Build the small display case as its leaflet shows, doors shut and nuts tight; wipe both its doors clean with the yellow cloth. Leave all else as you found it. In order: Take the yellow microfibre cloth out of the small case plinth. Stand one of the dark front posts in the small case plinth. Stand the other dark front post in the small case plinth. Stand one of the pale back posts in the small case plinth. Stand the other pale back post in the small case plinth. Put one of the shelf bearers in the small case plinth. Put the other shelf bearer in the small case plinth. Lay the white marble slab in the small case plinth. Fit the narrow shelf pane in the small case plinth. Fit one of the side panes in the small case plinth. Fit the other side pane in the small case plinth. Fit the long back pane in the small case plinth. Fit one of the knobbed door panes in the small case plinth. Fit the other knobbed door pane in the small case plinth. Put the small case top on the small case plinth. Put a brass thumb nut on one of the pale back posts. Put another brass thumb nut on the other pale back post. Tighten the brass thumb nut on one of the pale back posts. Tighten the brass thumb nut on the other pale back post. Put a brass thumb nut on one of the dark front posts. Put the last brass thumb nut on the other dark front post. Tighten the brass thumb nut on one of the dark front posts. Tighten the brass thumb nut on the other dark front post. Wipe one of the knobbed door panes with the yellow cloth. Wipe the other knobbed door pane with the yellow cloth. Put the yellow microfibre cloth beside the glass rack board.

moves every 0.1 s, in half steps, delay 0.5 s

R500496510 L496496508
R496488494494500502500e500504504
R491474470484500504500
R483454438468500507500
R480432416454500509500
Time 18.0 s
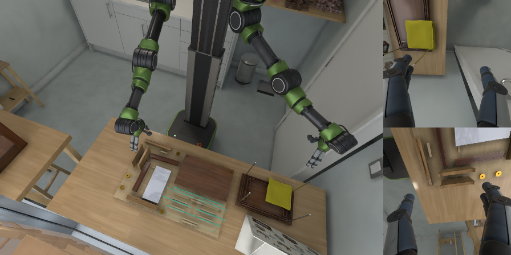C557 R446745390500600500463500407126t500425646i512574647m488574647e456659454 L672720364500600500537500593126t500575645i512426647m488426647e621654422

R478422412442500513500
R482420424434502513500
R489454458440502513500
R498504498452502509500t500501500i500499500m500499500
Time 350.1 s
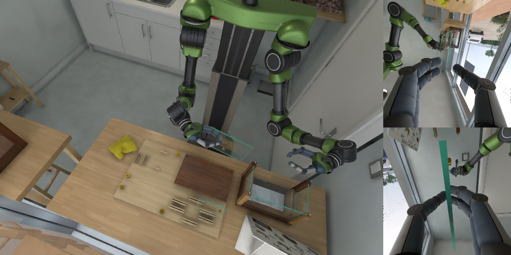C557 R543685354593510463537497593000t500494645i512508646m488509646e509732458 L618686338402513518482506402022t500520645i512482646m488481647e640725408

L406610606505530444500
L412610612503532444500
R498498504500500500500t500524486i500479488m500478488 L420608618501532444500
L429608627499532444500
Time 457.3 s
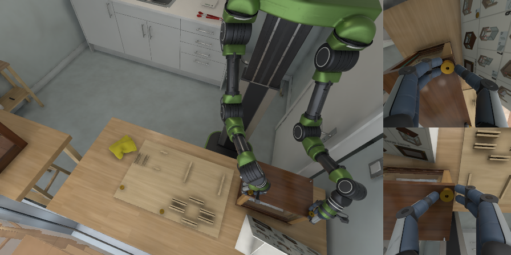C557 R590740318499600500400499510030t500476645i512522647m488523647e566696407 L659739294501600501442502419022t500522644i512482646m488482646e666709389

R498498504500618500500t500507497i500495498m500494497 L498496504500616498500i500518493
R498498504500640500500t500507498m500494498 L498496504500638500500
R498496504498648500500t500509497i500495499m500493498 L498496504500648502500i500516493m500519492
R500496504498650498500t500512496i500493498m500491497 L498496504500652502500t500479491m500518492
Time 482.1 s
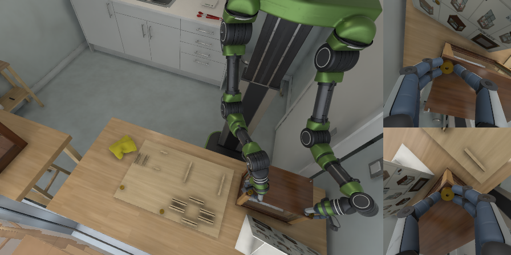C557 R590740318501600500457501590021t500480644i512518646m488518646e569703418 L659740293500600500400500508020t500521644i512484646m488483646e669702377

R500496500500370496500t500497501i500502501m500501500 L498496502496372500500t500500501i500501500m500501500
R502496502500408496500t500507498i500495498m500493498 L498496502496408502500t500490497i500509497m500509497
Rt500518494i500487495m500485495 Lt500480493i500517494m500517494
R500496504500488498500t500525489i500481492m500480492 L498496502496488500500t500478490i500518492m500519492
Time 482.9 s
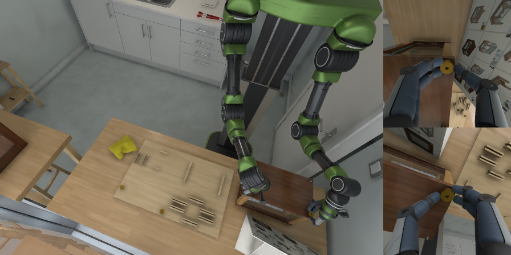C557 R590740318500600500401500484019t500480643i512516645m488517645e566691402 L659740293500600501464501407017t500519643i512485645m488484645e665710392

R498496506498648498500t500519492i500486495m500482493 L500496502500648502500
R500496506498650498500t500522490i500484494m500480492 L500496502500650502500
R500496504496630498500t500512496i500492497m500490497 L500494502500630502500t500489496i500510497m500509497
R502496504496592498500t500501500i500501500m500501500 L498494502500594504500t500501500i500500501m500501500
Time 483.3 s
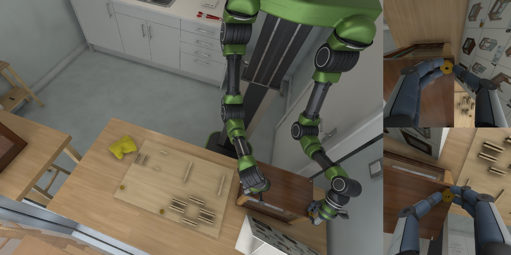C557 R590740317499600500400499504015t500483643i512514644m488516645e566692403 L659740293501600501447501415015t500518643i512486645m488486645e665710392

R502496504496554500500t500499500i500502500m500502500 L498494502500556502500t500501500i500499500m500499500
R502496504498526500500t500498499i500502499m500502499 L498496502t500502500i500498500m500498500
Rt500499499i500501499 Li500499499m500499499
hold
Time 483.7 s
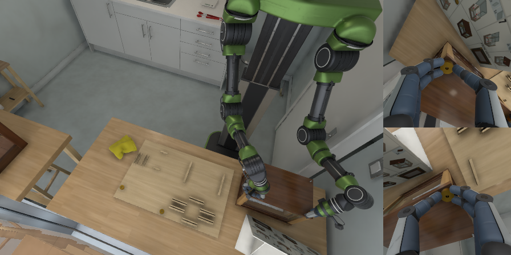C557 R590740318500600501433499574015t500482643i512513645m488515645e567701414 L659740294502600500402502479015t500518643i512486645m488486645e668706383

hold
Lt500498500
L500498504500498500500t500497500m500501500
R500500504500492500500i500498500 L500498504500492500500
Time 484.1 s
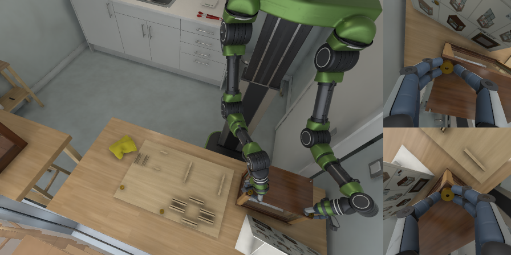C557 R590740318500600500460500592021t500479643i512517645m488518645e569703417 L659740293500600499401501512020t500521643i512483646m488483646e669702377

R500500504500478500500 L500498502500478500500m500502500
R498500504500440500500 L500498502500440500500t500498499
R498498502500400500500 L500498504500400500500
R498498502500370500500 L500498504498370500500t500497499m500502499
R500496500500356500500t500501500 L498498504498356500500
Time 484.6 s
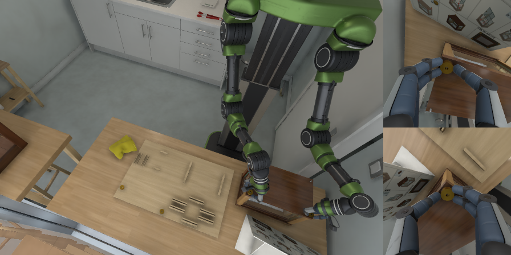C557 R590740318500600500461500592022t500479643i512518645m488518645e569703418 L659740293500600500401500512020t500520643i512483645m488483645e669701376

R500498500498352498500 L498498502498352500500t500496499
R500496500498356496500t500495502i500503501m500500501 L498498502496358502500t500504502i500501501m500497501
R500496502500388496500m500499501 L498498502496390502500t500499500i500501500m500501500
R502494502500428496500m500498502 L498496502496430502500t500488496i500509497m500510497
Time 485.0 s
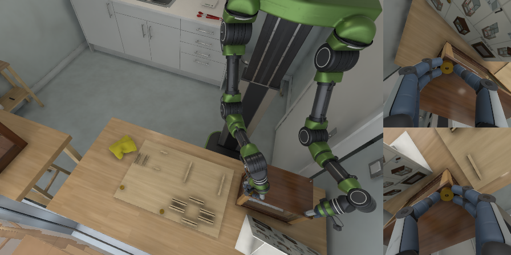C557 R590740318499600501431499572021t500479643i512517645m488518645e568702416 L659740293501600501403501476020t500520643i512483645m488483645e669704380

R500496504500470498500t500503500i500498500m500499500 L498496502496472500500t500477490i500517493m500518493
R498498502500506500500t500515496i500489497m500491497 L498496504498506500500t500484494i500513495m500514495
R498498504500556500500t500525490i500482493m500483492 L498496504500554498500
R498498504500600500500t500523489i500482492m500481492 L498496504502598498500
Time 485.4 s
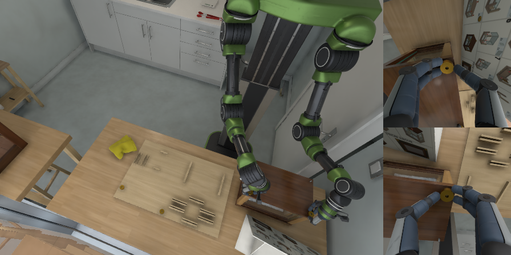C557 R590740318499600500400499501024t500477644i512518646m488518645e566695406 L659740293501600501450501414021t500521644i512483646m488482645e666709390

R500498504500630500500t500518493i500485495m500484494 L498496504500630500500
R500496504500644500500t500516494i500487496m500485495 L498496504500644500500t500484494i500513495m500514495
R500496504498648498500t500518492i500485494m500483493 L498496504500650502500t500481492i500515494m500516494
R500496504496644498500t500515494i500487495m500487495 L498496504500646502500t500485494i500512496m500513496
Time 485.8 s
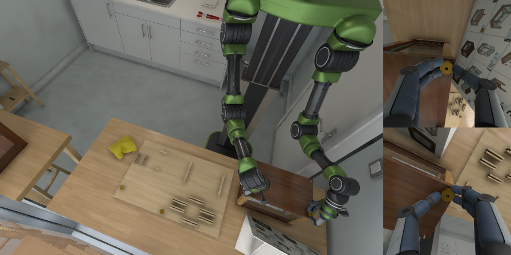C557 R590740318500600500401500484017t500481644i512515645m488516646e566690401 L659740293500600500464500407016t500518643i512485645m488485645e664711393

R500496504496612498500t500506498i500496498m500496498 L498496504500614504500t500495499i500504499m500504499
R502496504496572498500t500499500i500501500m500501500 L498496504500572504500t500501500i500499500m500499500
R502496504498530500500t500498500i500502500m500502500 L500496504502528502500t500502500i500498500m500498500
R502498504498494500500t500498500i500502500m500502500 L500498504502494500500i500498499m500498499
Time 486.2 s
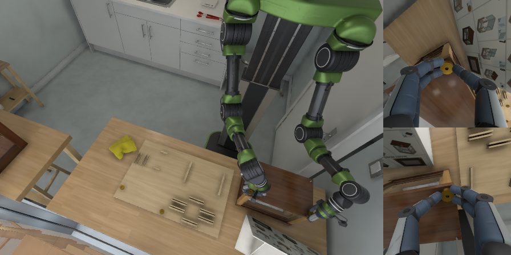C557 R590740318499600501414498551016t500482643i512514645m488515646e566698410 L659740293502600500413502450015t500518643i512486645m488485645e667708387

R500498504500446502500 L500498502500446500500
R498500504500402502500 L500498504500402500500t500501500
R498498502500370500500t500501500 L498498504498370500500
R498498500500356498500 L498498504498356500500
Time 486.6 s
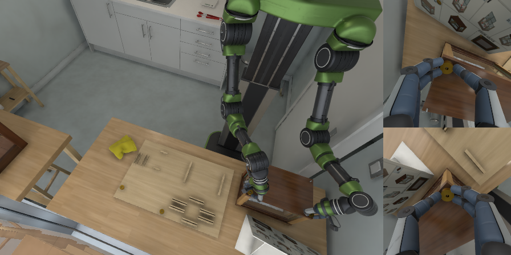C557 R590740318501600500456500590019t500480644i512516645m488517646e569703417 L659740293500600499400500508019t500520644i512484646m488484646e669702378

R498496500498352498500 L498498502498352500500
R500496500498356496500t500496502i500498501m500497501 L498496502496356502500t500503502i500500502m500500502
R500496502500388496500t500506499i500495499m500494499 L496496502496390502500i500501502m500501502
R502496502500428496500t500518494i500487496m500486495 L496496502496430500500t500503501m500502501
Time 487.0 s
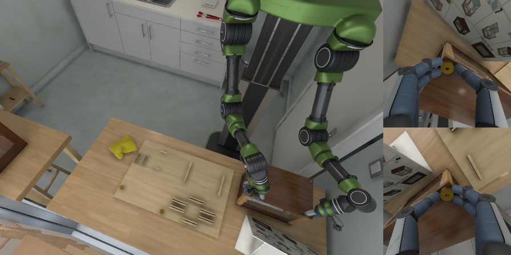C557 R590740318499600501431499572022t500479644i512517646m488518646e568702416 L659740293501600500403501477022t500522644i512483645m488482645e669704380

R502496504500470498500t500527488i500480492m500480491 L496496502496472500500t500496499i500501499
R500496502500506500500t500521490i500482492m500482492 L498498504498506500500t500486496i500508497m500508497
R498496504500554500500t500520491i500482493 L498498504500554500500t500477492i500515494m500516494
R498496504500600500500t500519492i500483493m500482493 L498498504502598498500t500475488i500520491m500520491
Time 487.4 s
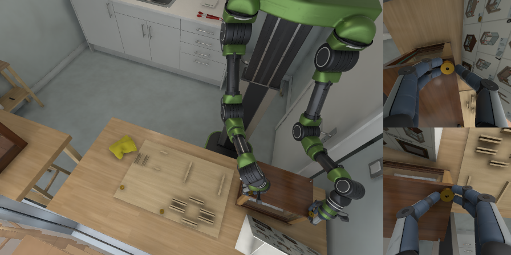C557 R590740318499600500400499501022t500478645i512517646m488517646e566695406 L659740294501600501450501414024t500523645i512482646m488482646e666709390

R498496504500630500500t500518493i500484494 L500496504500630498500t500479490i500517493m500517493
R500496504500644498500i500485494m500483493 L500496504500644500500i500518493m500517493
R500496504498650498500t500517493i500486495m500485494 L500496502500650502500t500480491i500517493
R500496504498646498500t500513495i500490496m500489496 L500496502500646502500t500485494i500513495m500512495
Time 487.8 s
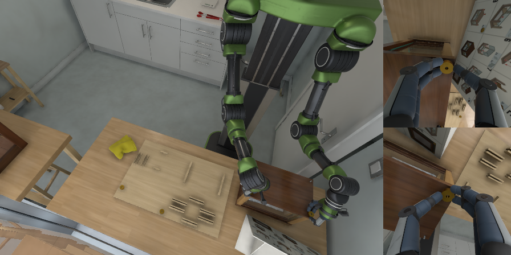C557 R590740318500600500401500484015t500483643i512514645m488515646e566690401 L659740293500600500464500407017t500519644i512485646m488484646e664711393

R502496504496612498500t500505499i500496499m500496499 L500494502500614504500t500495499i500504499m500504499
R502496502496574500500t500499500i500501500m500501500 L500494502500574504500t500501500i500499500m500499500
Rt500498500i500502500m500502500 L500496502502538502500t500502500i500498500m500498500
R500496502498516500500t500497500i500502500m500503500 Lt500502500i500497500m500497500
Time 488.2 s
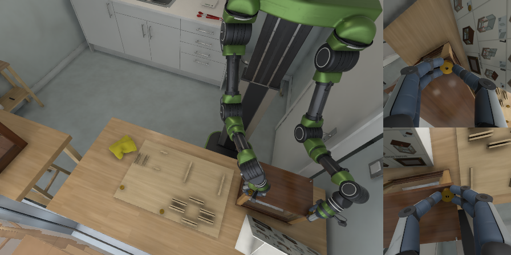C557 R590740318499600501414499550015t500482644i512514646m488514646e566698410 L659740293502600500413502450015t500518644i512485645m488486646e667708387

R500498502i500502500m500503500
Ri500501499
Rt500501500
hold
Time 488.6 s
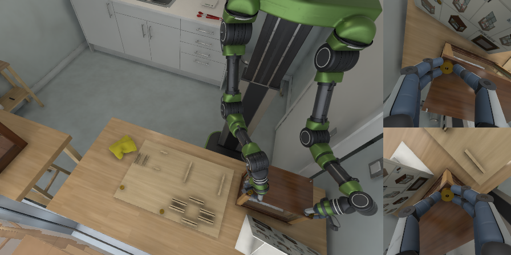C557 R590740318500600500457500590019t500480645i512516646m488516646e569703417 L659740293500600499400500508019t500520644i512484646m488484646e669702378

R498498504500496500500 L498498504500496500500
R498498504500490500500 L498498502498488500500
R498498504500462500500 L498498502498460500500
R498500504500420502500 L500498504498420500500i500498500m500498500
R498500504500382500500 L500498504500384500500i500497500m500497500
R498498502500360500500 L498496504500362500500
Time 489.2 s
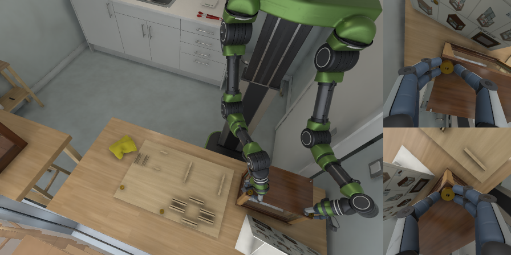C557 R590740317500600500460500592023t500479645i512519646m488519646e569703418 L659740293500600500401500512023t500521644i512481646m488481646e669701376

R498498502500352498500t500500499 L498496504498354500500
R500498500500350498500 L498496502496350500500
R500496502500372496500t500498501i500497501m500496500 L498496502496372502500t500503501i500504500m500504500
R502496502500408496500t500497501 L498496502494408502500
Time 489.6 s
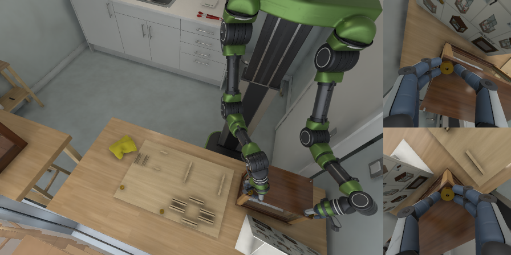C557 R590740318500600500445500583023t500479645i512519646m488519646e568703416 L659740293501600500400501494023t500521644i512481646m488481646e669703379

Ri500502501m500501500
R500496504500486498500t500508498i500496498m500495498 L498498504498488500500t500500501i500499500m500499500
R500498502500530500500t500519494i500487495m500486495 L498498504500530498500t500492498i500504499m500504499
R498498502500578500500t500527488i500480491m500479491 L498498504502578498500t500482494i500511496m500512496
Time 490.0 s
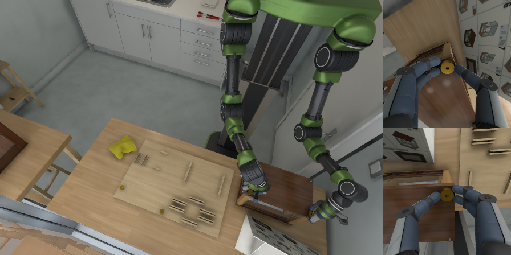C557 R590740318498600500402498519023t500479644i512519646m488519646e566696407 L659740294501600502434502425026t500522644i512479646m488478646e666709389

R498498502500618500500m500480491 L498498502502616498500t500474488i500519492m500520492
R498496504498640500500i500482493m500480492 L500498502500640500500t500476488i500519492m500519492
R498496506498648500500t500522490i500484494 L500496502500648502500t500476489i500518493
R500496506498650498500t500521490m500481492 L500496502500652502500m500517493
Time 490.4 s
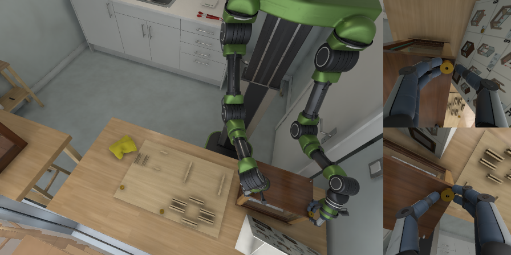C557 R590740318500600500402500480023t500478645i512517646m488518646e566690401 L659740293500600499468500405025t500524645i512482646m488482646e664711393

R500496504498630498500t500511496i500492497m500490497 L500496502500632504500t500488496i500509497m500509497
R502496504496592498500t500501500i500500499m500501500 L500494502500594504500t500501500i500500499m500501500
Rt500499500i500502500m500502500 Lt500502500i500499500m500499500
R502498504496514500500t500498500i500502500m500503500 L498496502500514502500t500502500i500498500m500498500
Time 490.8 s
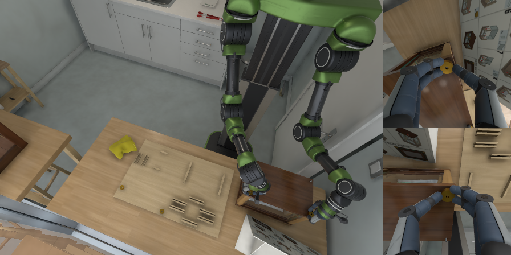C557 R590740317499600501405499532015t500482643i512514645m488515646e566697409 L659740293502600501425502434015t500518643i512485645m488486645e666709388

R500498504500472500500i500502499 L498498502500472500500
R500498504500424502500 L500498502500422500500i500499500
R498498504500384502500 L500498502500384500500m500500499
R498498502498362500500 L498498504498362500500
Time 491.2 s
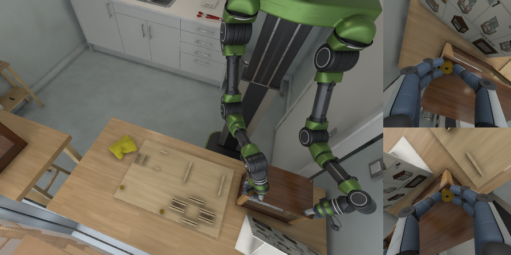C557 R590740318500600501451499587017t500481644i512514645m488516646e568703416 L659740294501600500400501501017t500519644i512485645m488485645e669703378

R498498502500352498500 L498498504498354500500
R500496500500350498500 L498496504496352500500
R500496500500370496500t500497502i500499502m500498501 L498496502496372502500t500503501i500502501m500501501
R502496502500408496500 L498496500496408502500m500501502
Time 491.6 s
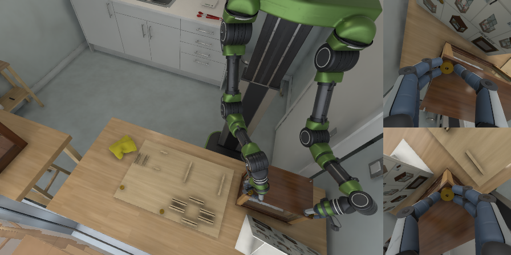C557 R590740318500600500445500583022t500479644i512518645m488518646e568703416 L659740293501600500400501494021t500521644i512483645m488483646e669703379

Rt500497501
R500498504500486498500t500505498i500498499m500496498 L498496502498488500500t500491497i500505498m500505498
R498498502500530500500t500517494i500490496m500487495 L496498504500530498500t500480492i500513494m500514494
R498500502500578500500t500525489i500482492m500480491 L496498504500578498500t500473488i500519491m500520491
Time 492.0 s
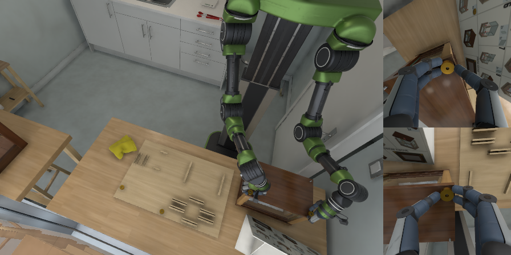C557 R590740318498600500402498520022t500479644i512518645m488518646e566696407 L659740294501600501434502425022t500522644i512483645m488483645e666709389

R500498502500618500500t500523489i500482492m500479491 L498498504500616500500t500478490m500518492
R498496504500640500500t500518493i500487495m500483493 L498496504500640500500t500478490i500518492m500519492
R498496504498648498500t500517494 L498496504500648502500i500517493
R500496504498648498500t500514495i500490496m500486495 L498496504500652502500
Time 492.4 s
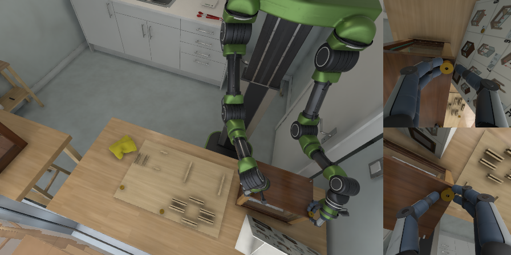C557 R590740318500600500402500481024t500477645i512517646m488518647e566690401 L659740293500600500468500405022t500522644i512484646m488483647e664711393

R500496504496628498500t500508498i500495499m500493498 L498496504500630502500t500489496i500509497m500509497
R500496502496592498500t500501499i500501500m500501500 L500496504500594504500t500501500i500501500m500501500
R500496504496554500500t500499500i500502500m500502500 L500496504502554502500t500502500i500499500m500499500
R502498504t500498500i500503500m500502500 Lt500502500i500498500m500498500
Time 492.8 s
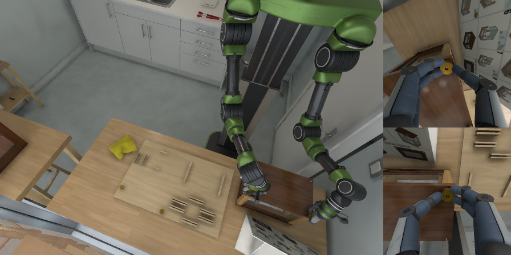C557 R590740318499600501405499532015t500482643i512514645m488515646e566697409 L659740293501600500425501434015t500518643i512487645m488485645e667709388

Rt500498500
hold
Rt500500499 Li500500499
Rt500502499i500500499
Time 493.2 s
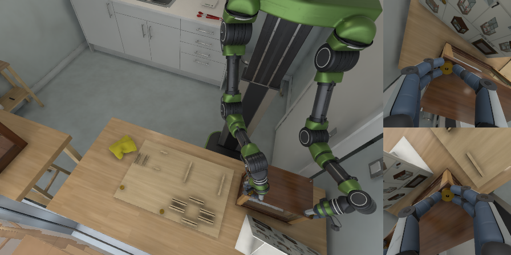C557 R590740317500600500451500587017t500481644i512515646m488516646e568703417 L659740293501600499400501501016t500519643i512486645m488484646e669703378

hold
R498498504500492500500 L498496504500492500500
R498498504500478500500 L498498504498478500500
R498498504502440500500t500501500 L500498504498440500500i500501500
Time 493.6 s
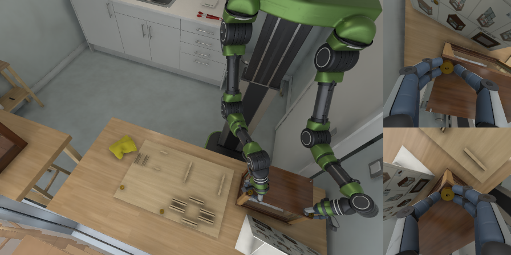C557 R590740318500600499461501592022t500479644i512518646m488518646e569703418 L659740293500600500401500512021t500521643i512483646m488483646e669701376

R498498504502400500500t500502500 L500498504498400500500
R498498504500370500500i500499500 L500498504500370500500
R498498502498356498500 L498498504498356502500
R498498502498352498500m500501500 L498496502498352502500
R500498502500356498500t500497502i500500502m500497501 L496496502496358502500t500505502i500500502m500502501
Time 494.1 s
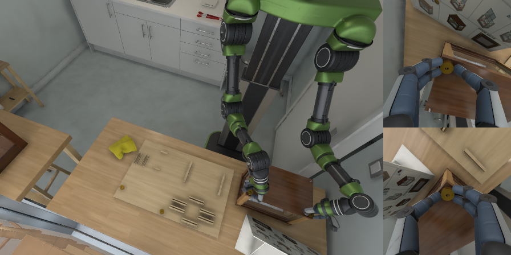C557 R590740318500600500457500590021t500480643i512518645m488518646e569703418 L659740293500600500400500508021t500521643i512483645m488482646e669702377

R500496502500388496500t500496502i500499502 L496496502496390500500t500499501i500500501m500502500
R502496504502426496500i500498501m500497500 L496496502496428500500t500487496i500509497m500511496
Rt500504499i500498499m500496498 Lt500475490i500518492m500519492
R500498502500484500500t500516495i500490496m500488495 L498498502498484500500t500477489i500519491m500520491
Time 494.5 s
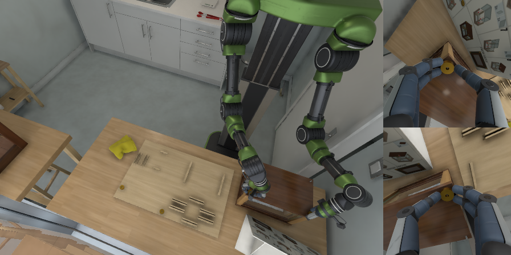C557 R590740318499600500413499549021t500480644i512518645m488518646e566699411 L659740293501600501414501448021t500522643i512484645m488482646e667707385

Rt500525489i500483492m500480491 Lt500478490i500519492m500521491
Ri500483493m500479491
Rt500522490i500483493m500478490 Li500519492
Rt500521491
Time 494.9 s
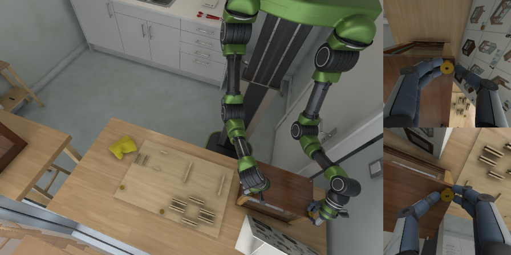C557 R590740318500600500401500484023t500477645i512517647m488517648e566691402 L659740293500600500465500407018t500520644i512485646m488484646e664711392

R500496500500506498500i500484494 L498496502500504500500
R500496500500514498500 L498496502500512500500
R500496500498534498500t500520491m500478491 L498496504500534500500
R500496502498564500500 L498498504500564500500
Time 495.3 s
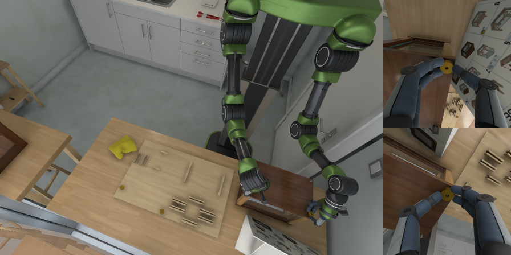C557 R590740318500600500403500477017t500482644i512515645m488517647e566690400 L659740293500600500471500404015t500518643i512486645m488485645e664711393

R500496502498590500500 L498498504500590500500
R500496502500608498500i500486494 L500496504500604500500
R500498506500600498500t500519492i500488495 L500496502500598500500
R500496508498580498500t500518493i500491496 L500496504498578502500
